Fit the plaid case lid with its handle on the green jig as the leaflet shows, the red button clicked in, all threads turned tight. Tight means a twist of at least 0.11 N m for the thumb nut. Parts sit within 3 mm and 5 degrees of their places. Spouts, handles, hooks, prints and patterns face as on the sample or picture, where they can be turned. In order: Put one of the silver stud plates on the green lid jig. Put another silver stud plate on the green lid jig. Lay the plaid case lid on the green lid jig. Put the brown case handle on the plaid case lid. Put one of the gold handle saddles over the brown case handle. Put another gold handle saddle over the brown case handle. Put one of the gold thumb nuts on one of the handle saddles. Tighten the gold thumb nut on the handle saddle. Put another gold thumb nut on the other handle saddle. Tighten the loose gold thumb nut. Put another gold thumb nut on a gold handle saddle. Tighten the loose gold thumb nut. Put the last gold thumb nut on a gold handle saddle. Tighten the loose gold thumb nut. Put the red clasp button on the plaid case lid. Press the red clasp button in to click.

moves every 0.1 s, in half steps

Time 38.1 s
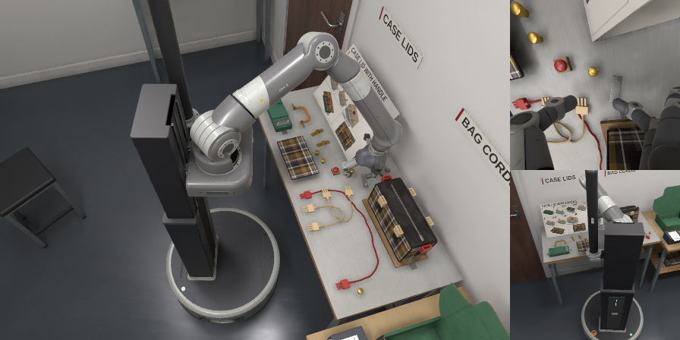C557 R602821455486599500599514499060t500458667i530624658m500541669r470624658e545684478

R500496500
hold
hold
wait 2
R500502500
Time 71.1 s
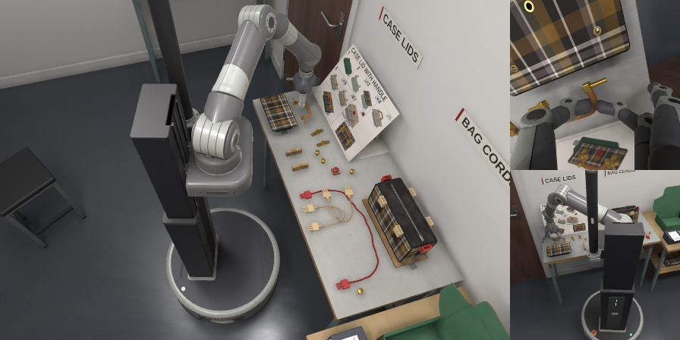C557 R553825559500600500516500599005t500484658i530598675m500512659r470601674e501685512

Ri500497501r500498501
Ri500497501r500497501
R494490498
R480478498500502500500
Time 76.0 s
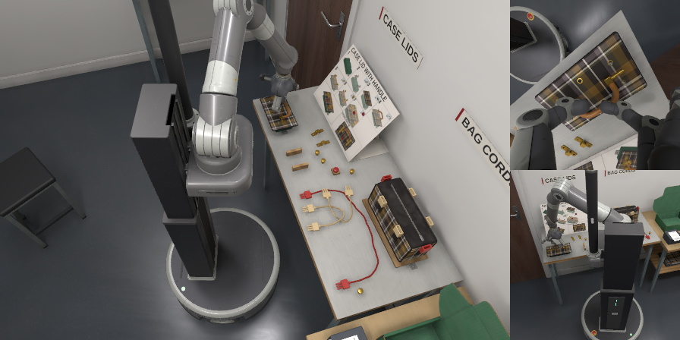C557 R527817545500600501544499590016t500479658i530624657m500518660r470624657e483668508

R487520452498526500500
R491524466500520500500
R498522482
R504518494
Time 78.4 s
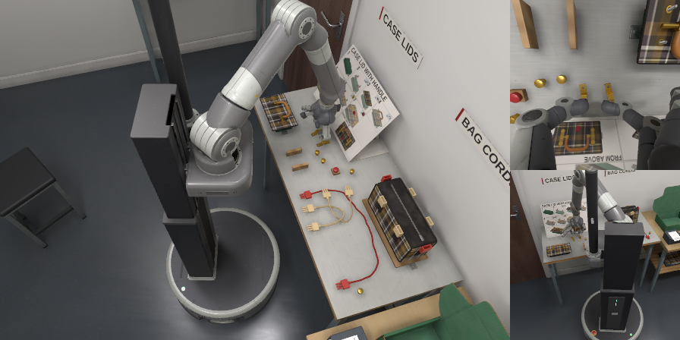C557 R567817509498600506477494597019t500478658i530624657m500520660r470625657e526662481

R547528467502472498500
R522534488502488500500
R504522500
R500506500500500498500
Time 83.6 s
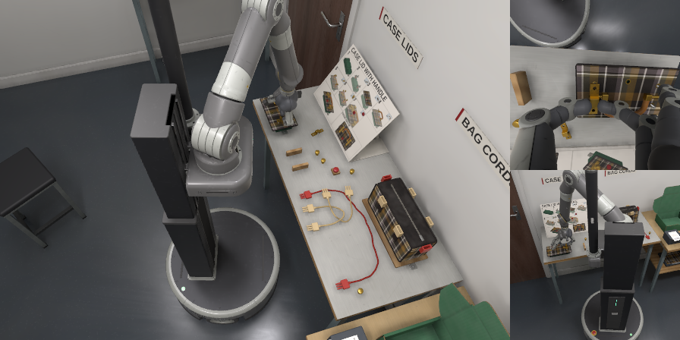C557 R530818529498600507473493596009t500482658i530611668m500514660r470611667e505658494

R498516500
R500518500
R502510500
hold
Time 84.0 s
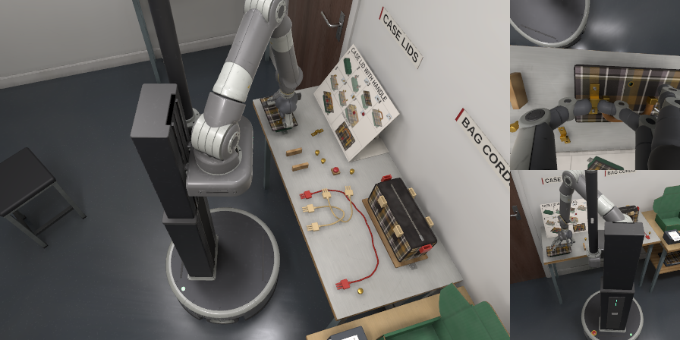C557 R530821529498600507473493596009t500482658i530611668m500514660r470611667e506661495

hold
hold
R500500500t500501500m500497498
Rm500499499
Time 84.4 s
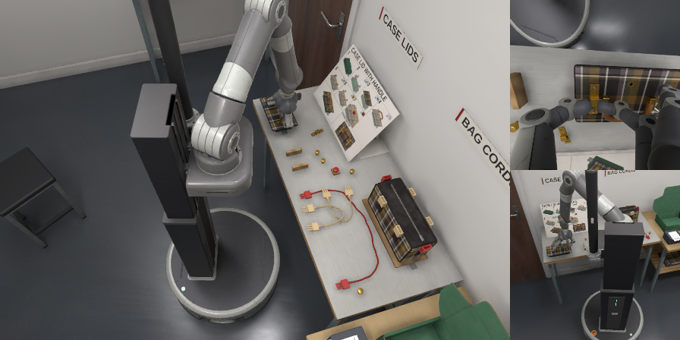C557 R530821529498600507473493596009t500482658i530611668m500514660r470611667e507661495

Rt500499500m500501500
Rt500498499m500503500
Rt500496499i500501499m500505500r500501499
Rt500497500i500507495r500507495
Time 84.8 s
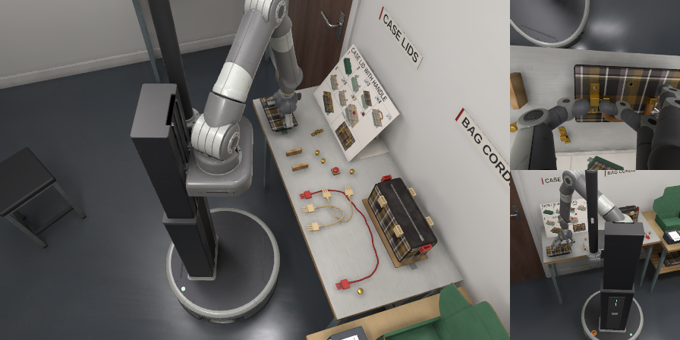C557 R530821529498600507473493596015t500480657i530612667m500517660r470611667e507661495

Ri500510492r500510493
Ri500510492r500510492
R500498500i500507494r500506495
R500480498r500504496
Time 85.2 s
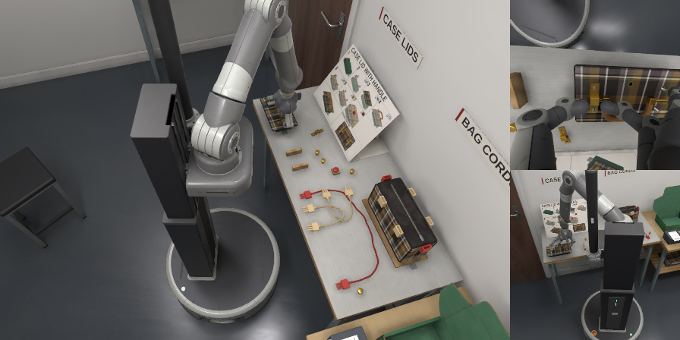C557 R530820529498600507473493596017t500479658i530622659m500519660r470622659e506660495

R500462496i500503498
R502454496e472470485
R500458496r500501499e472474489
R500476500e486484492
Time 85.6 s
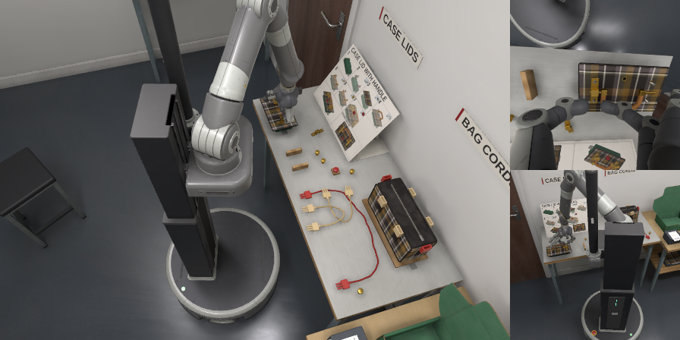C557 R530811529498600508473492596017t500478658i530625657m500519660r470624657e502654492

Re496496498
hold
hold
R522502494498496500500t500499500m500501500
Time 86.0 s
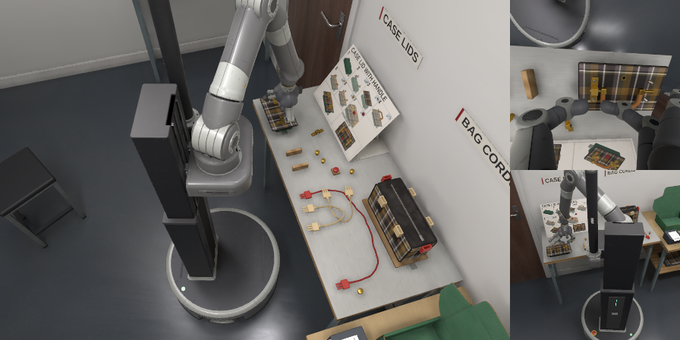C557 R531811529498600507472493596018t500478658i530625657m500519660r470624657e501654491

R552504489498492500500
R576508483500488500500
R592510480502484500500
R596512480500482500500
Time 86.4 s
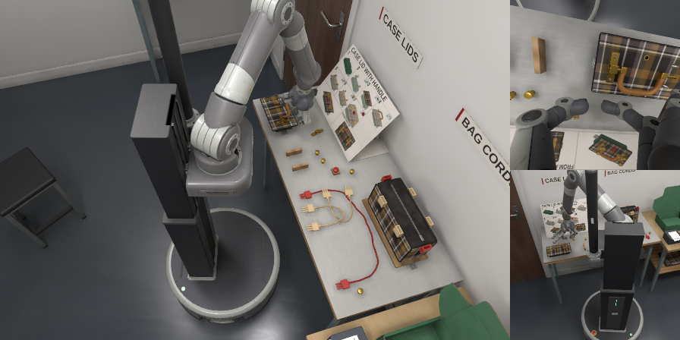C557 R548813525497600506462493592019t500478658i530625657m500520660r470624657e512657489

R596518480500482500500
R592524480500484500500
R584528482500486500500e554542491
R554534489500490500500e538540499
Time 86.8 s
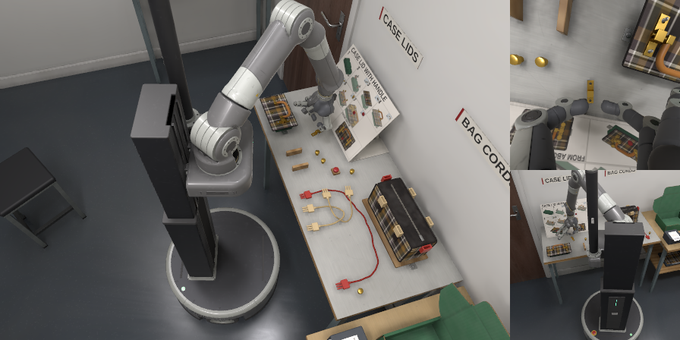C557 R568819521496600506452493587019t500478658i530625657m500520660r470624657e525666486

R524538496e526532504
R506524500e512518506
hold
R498500500
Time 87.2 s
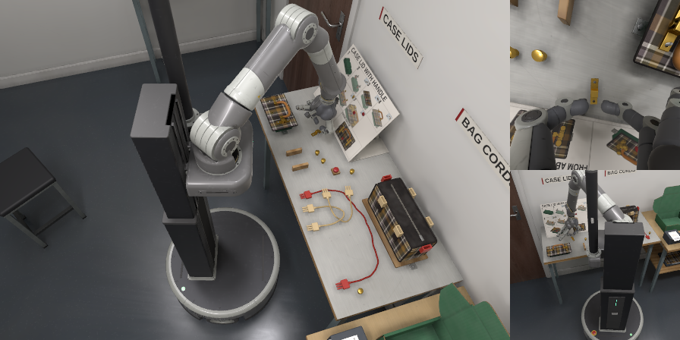C557 R569823521496600506451493587019t500478658i530625657m500520660r470624657e529670486

hold
R500502500
R500518502
R498534502502498498500
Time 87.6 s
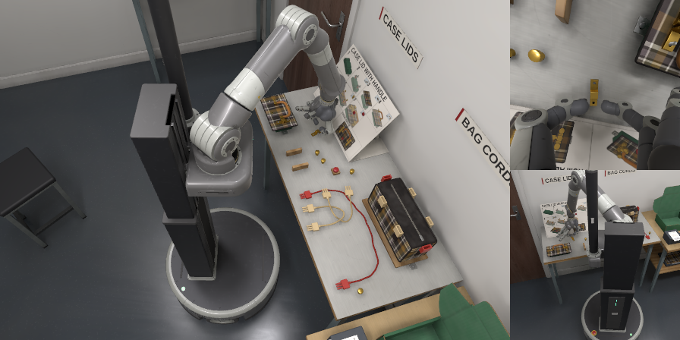C557 R569826521496600506451493587019t500478658i530625657m500520660r470624657e529672487

R498538502
R498532502
R498518500
R500504500
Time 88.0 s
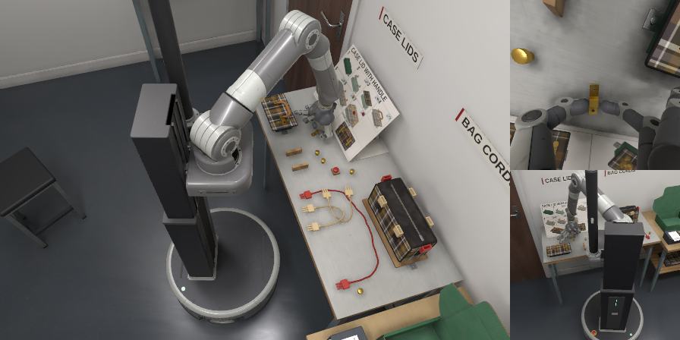C557 R569831521497600506450493586019t500478658i530625657m500520660r470624657e532676488

R500500500
hold
Rt500505500m500496500
Rm500495500
Rt500505500m500495500
Rt500504500m500495500
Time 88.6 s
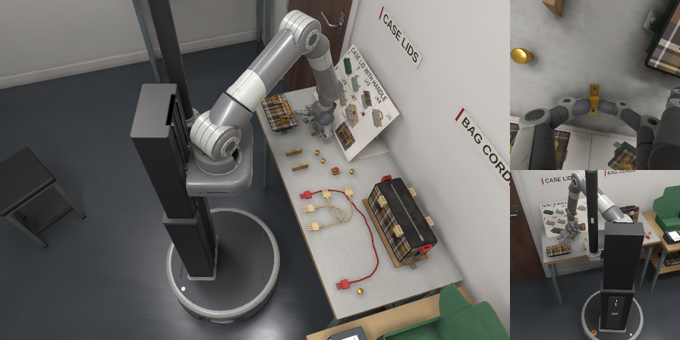C557 R569832521497600506450493586011t500482658i530625657m500516660r470624657e532676488

Rt500503500m500495500
Rt500499500m500499499
Rt500500499i500498502m500497498r500497503
Ri500495504m500497497r500495504
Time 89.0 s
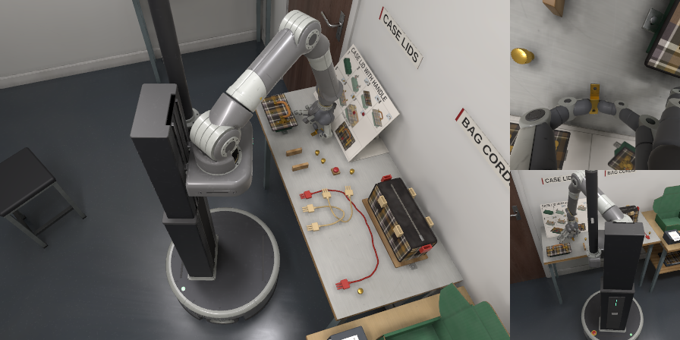C557 R569831521497600506450493586009t500482658i530624658m500514660r470623658e532676488

Rt500502499i500494505m500496498r500494505
Ri500495504r500493505
Ri500494505r500495504
Ri500494504r500495504
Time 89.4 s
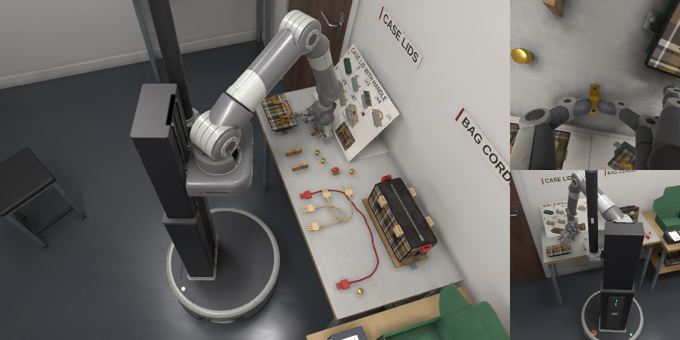C557 R569831521497600506450493586009t500482658i530616664m500514660r470616664e532676488

hold
R500498500r500495503
R500488500i500497502
R500476498
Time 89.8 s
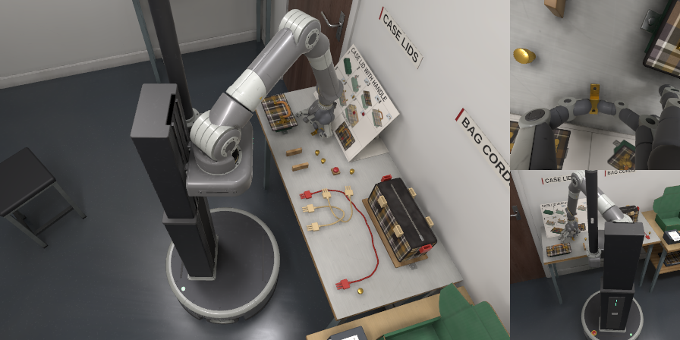C557 R569830521497600506450493586009t500482658i530612667m500514660r470610667e532676488

R500468498
R502468498
R500480498
R500492500
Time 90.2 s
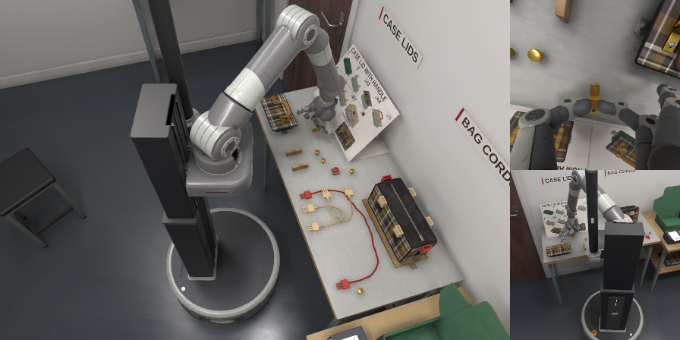C557 R569824521497600506450493586009t500482658i530610668m500514660r470610667e530671486

hold
hold
R490496506498518502500
R480490514496536502500
R472484523496552502500e451492537
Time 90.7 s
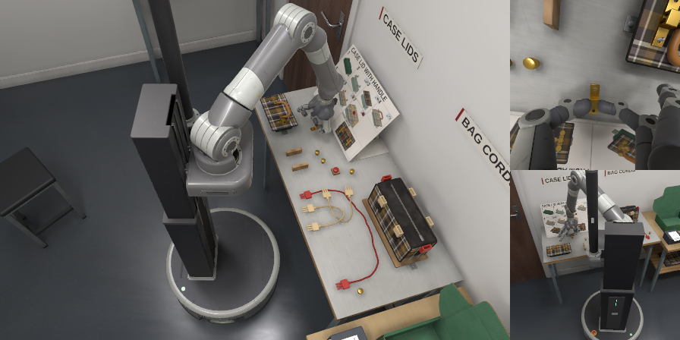C557 R567823523497600505462494592009t500482658i530610668m500514660r470610667e527670489

R466480527496562502500
R466480527496566502500
R464482527496566502500
R464484525494566500500
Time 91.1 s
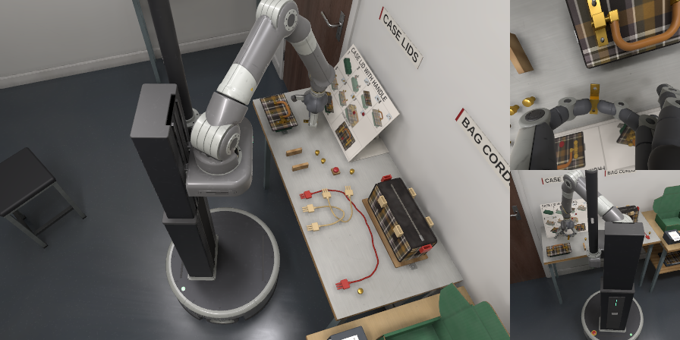C557 R559819528497600504512496599009t500482658i530610668m500514660r470610667e514668497

R464484527494566500500
R464486527496566500500e435504535
R466488527498566500500e435508533
R464488527498566500500
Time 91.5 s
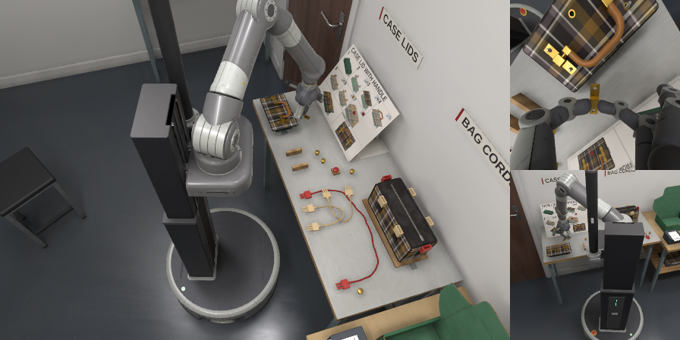C557 R552816534499600502560499580009t500482658i530610668m500514660r470610667e499669505

R464488527496566500500
R464490527496566500500
R466492527496566500500
R466494527498566498500e436520523
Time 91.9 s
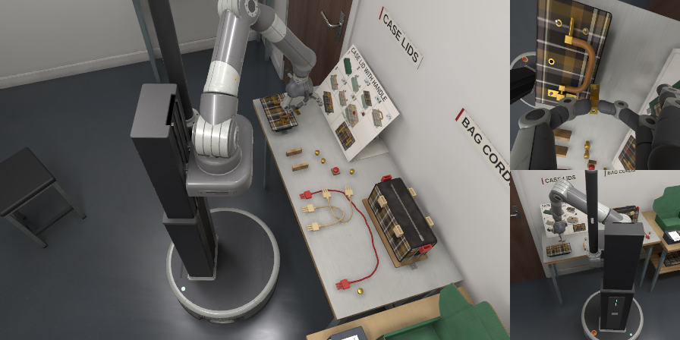C557 R544814540499600499592501540009t500482658i530610668m500514660r470610667e485672510

R464494527498566498500e434522521
R462494525498566498500e436524519
R464494527498566498500e440526515
R466498527498566498500e442530515
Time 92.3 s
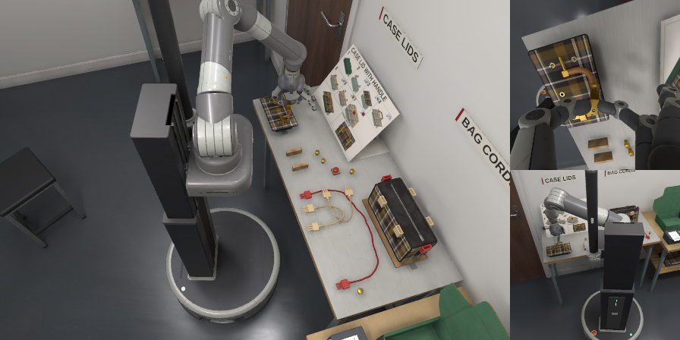C557 R537813545500600498600500496009t500482658i530610668m500514660r470610667e471677514

R466498527498566498500
R464498527498566496500
R464500525498566496500e454526507
R464502527498566496500e476508500
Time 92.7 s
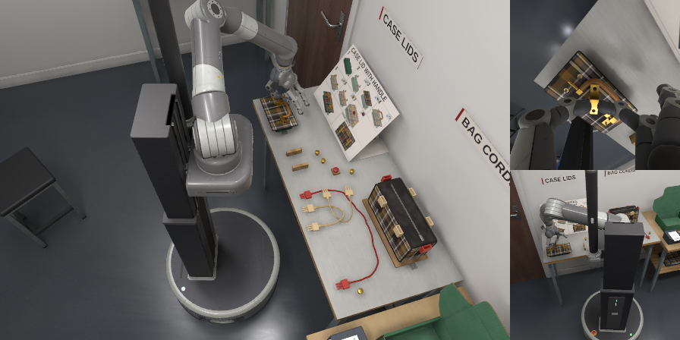C557 R528812552501600496581497442009t500482658i530610668m500514660r470610667e459683517

R466502527498568496500e492494496
R466502527498566496500e498492496
R466502525500562496500e498494498
R474502518500550496500e500494498
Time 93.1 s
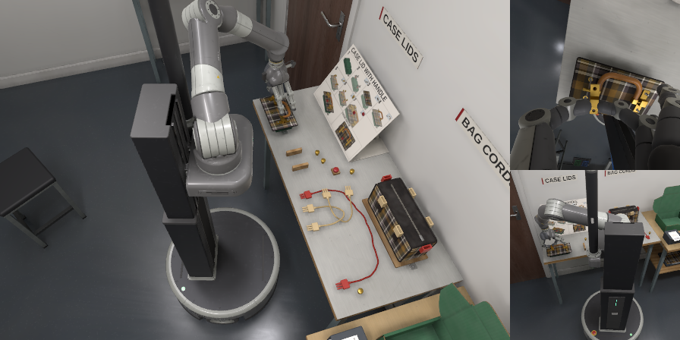C557 R521813558502600494543494410009t500482658i530610668m500514660r470610667e458682516

R484502512500534498500e502496498
R492502506500518498500t500503498m500497499e502500500
hold
hold
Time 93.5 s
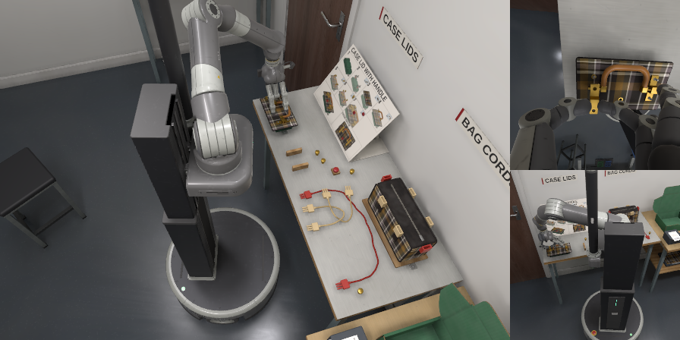C557 R518814560502600493527493404009t500482658i530610668m500514660r470610667e458682516

hold
R512512502
R520524506500500502500
R516524506
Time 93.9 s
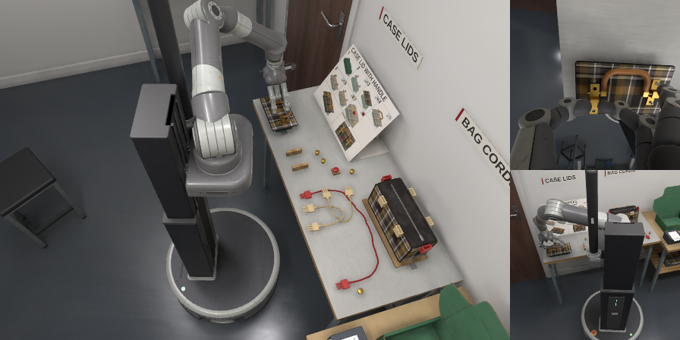C557 R521816561502600493527493404009t500482658i530610668m500514661r470610667e460684517

R506518502
R498516498
R498516498
R502510500
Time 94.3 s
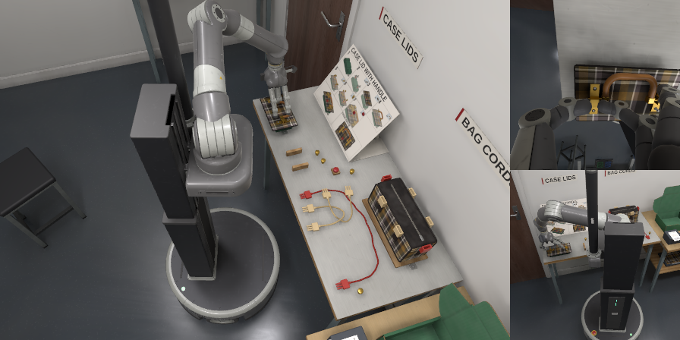C557 R521820561501600493527493404009t500482658i530610668m500514661r470610667e462687518

hold
hold
hold
Rt500501499m500498499
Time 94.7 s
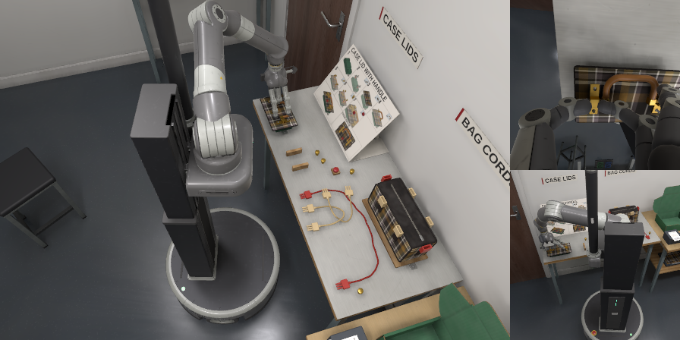C557 R521821561501600493527493404009t500482658i530610668m500514661r470610667e462687518

R500500500500502500500t500500501m500499500
Rt500498500m500502500
Rt500497500m500503500
Rt500497500i500505497m500505500r500505497
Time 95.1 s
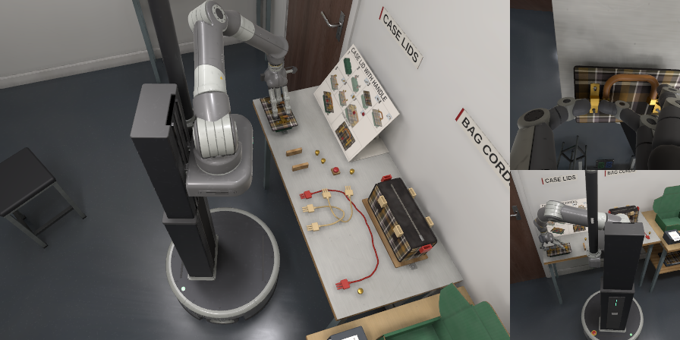C557 R521821561501600493526493404013t500481658i530610668m500516661r470610667e462688518

Ri500509493r500509494
Ri500510492r500509494
Ri500509493r500509494
R500488500i500506495m500500499r500506495
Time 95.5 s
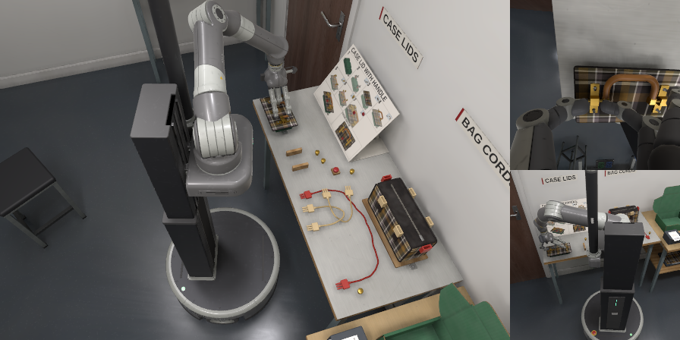C557 R521821561501600493526493404017t500479658i530623659m500519661r470623659e462688518

R498470500
R498456502i500500499r500502498
R498454502i500505496r500503497
R498466502i500505496r500503497
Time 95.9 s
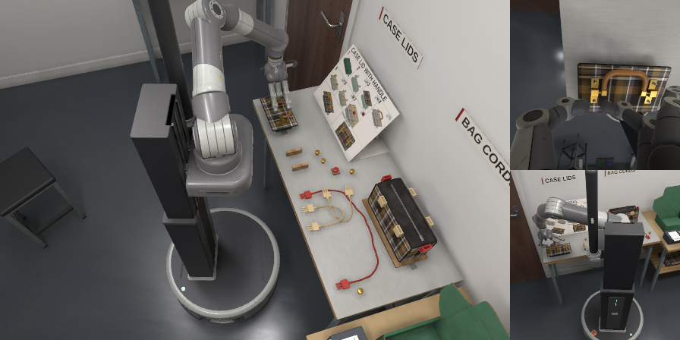C557 R521812561501600494526493404017t500479658i530621660m500519660r470621661e460682516

Rr500505496
R502498500
hold
hold
Rt500497503m500503503
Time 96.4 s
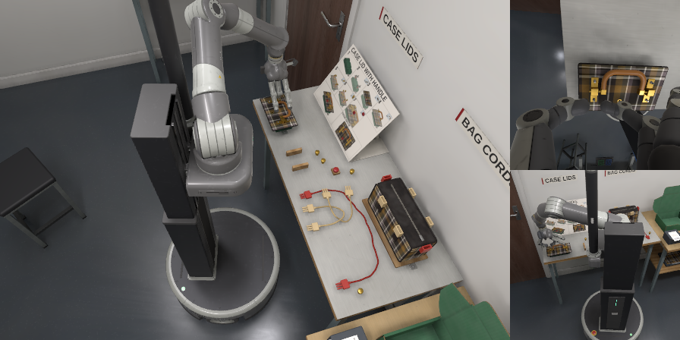C557 R521811561501600493526493404017t500479658i530624657m500519660r470623658e460681516

Rt500482514m500518513
Rt500459521m500544520
Rt500442516m500558515
Rt500445504m500550504
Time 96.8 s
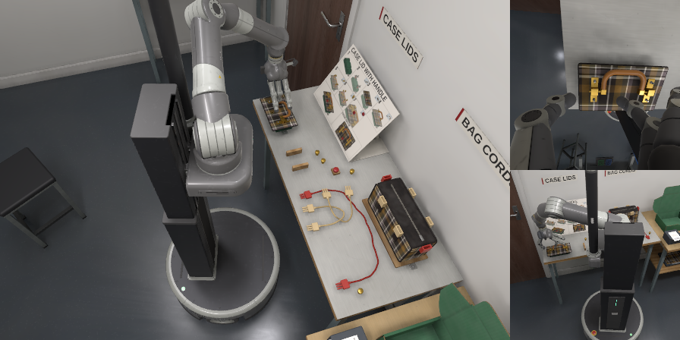C557 R521811561501600493526493404094t500444679i530624657m500560681r470623658e460681516

Rt500465497m500530497
Rt500482496
hold
Rt500498499
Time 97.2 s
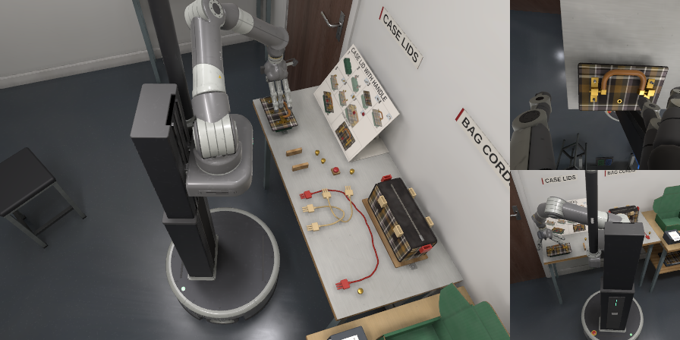C557 R521811561501600493526493404153t500408676i530624657m500590678r470623658e460681516

R504498486500494500500t500508500m500491500r500501499
R511498460500484500500t500512499m500488500
R521500432500474502500t500510499m500488500
R528500409500466502500t500509499m500489500r500502498
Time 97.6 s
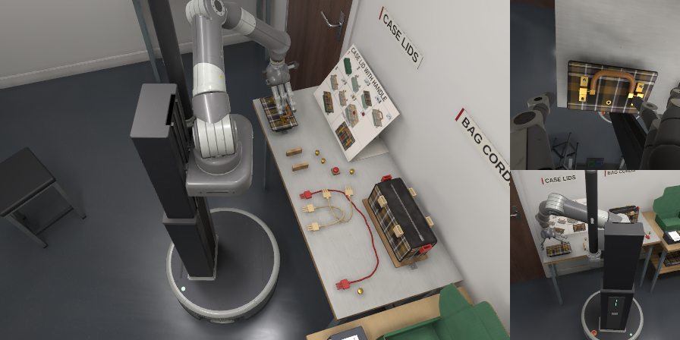C557 R524811553502600493538493408136t500419676i530624657m500578678r470622659e463676514

R532498399500462502500t500507500m500489500
R530498395500460504500t500507500m500489500e549448471
R530498395500462504500t500507500m500489500
R532500395500462502500t500507500m500489500
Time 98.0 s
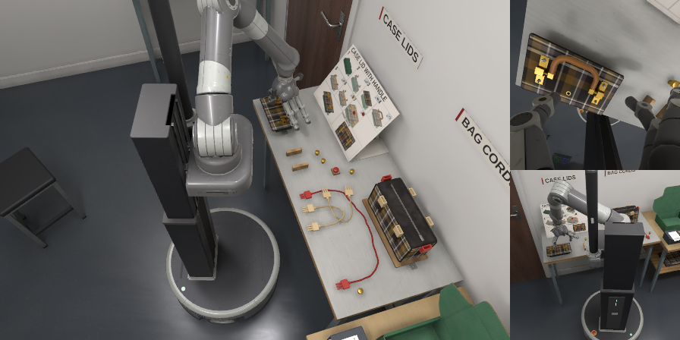C557 R531811530501600495564495423114t500427676i530625657m500564678r470622660e474664507

R532500397500460502500t500508500m500488500
R532500397498460502500t500508500m500488500
R532500397498462502500t500509500m500488500
R532502397500462502500t500509500m500488500
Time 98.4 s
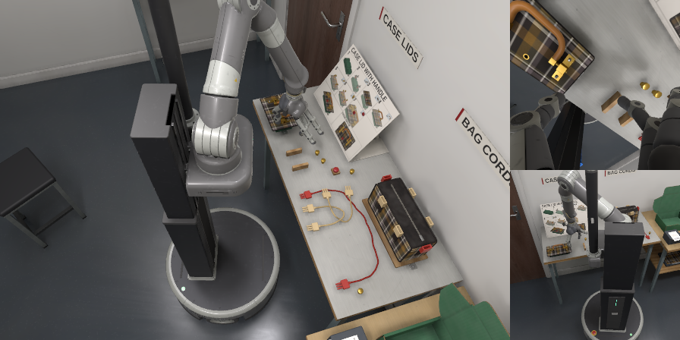C557 R537811510502600495582496443094t500434676i530625657m500552678r470622660e491655497

R532502395500462502500t500509500m500488500
R532500395498462502500t500510500m500488500
R530500399498462502500t500510500m500488500
R530502401500462502500t500509500m500488500
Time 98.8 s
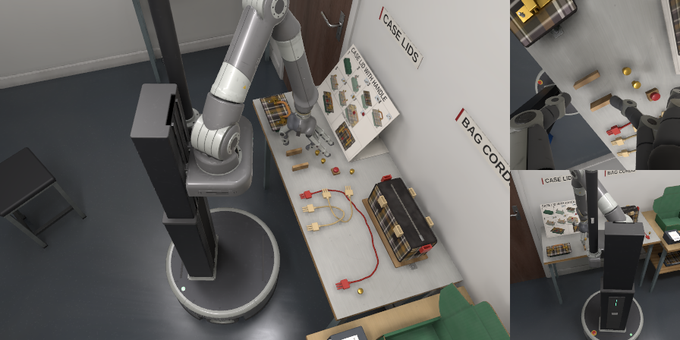C557 R545811485502600496596497474066t500446676i530625657m500535678r470622660e509650483

R530502401500462502500t500511500m500489500
R530502399500464504500t500512500m500494500
R530502401500464502500t500512500m500496500
R532504399500462502500t500513500
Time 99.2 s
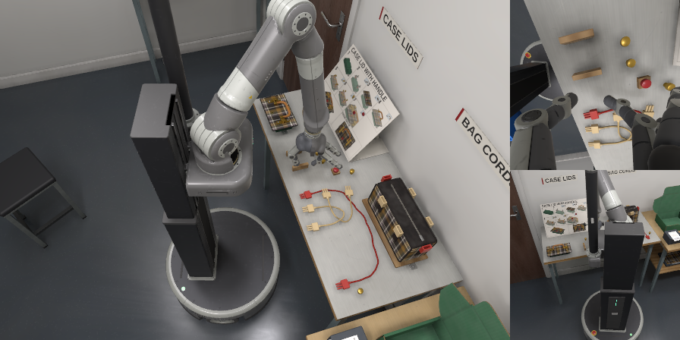C557 R552812463501600497600499503044t500458677i530625657m500526678r470622660e524647464

R530504397500462502500t500513500
R530504395500462502500t500502499m500498499
R530504395500462502500t500504498i500499501m500493498r500501499
R532504395500462502500t500506500i500500499m500501500r500503497
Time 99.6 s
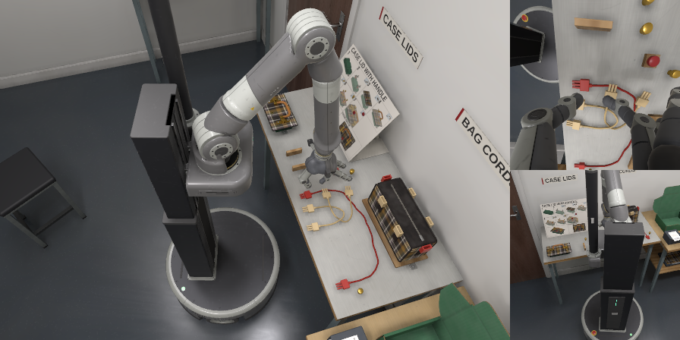C557 R558813440500600497594500533032t500467676i530624657m500522677r470622660e534648443

R532504397500460500500t500505499i500499500m500497499r500502498
R532506397500460500500t500507499i500496503m500493498r500499500
R530506397500462502500t500500501i500503497m500502500r500504497
R532504395500462502500t500501501i500505496r500503497
